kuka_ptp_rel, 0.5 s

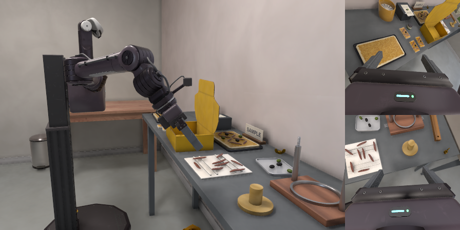R joints 62 109 -60 54 -63 22 -120, 299 -840 177, 57 -24 -79, -28 -96 8, 110. L joints 29 88 -8 122 -57 27 -76, 471 225 233, 42 -66 -62, -65 -70 31, 110. Torso joints 675. Base. Camera -2 -1452 394, 35 91 -21, 93 -36 1

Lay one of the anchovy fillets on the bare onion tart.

R: PTP_REL {A1 -0.23, A2 -0.17, A3 0.03, A4 -0.62, A5 0.01, A6 0.35, A7 -0.31}
L: PTP_REL {A1 0.45, A2 -0.54, A3 0.11, A4 0.23, A5 -0.70, A6 -0.35, A7 0.11}
SET_base({forward 44.2, left 23.8, turn_left 12.92})
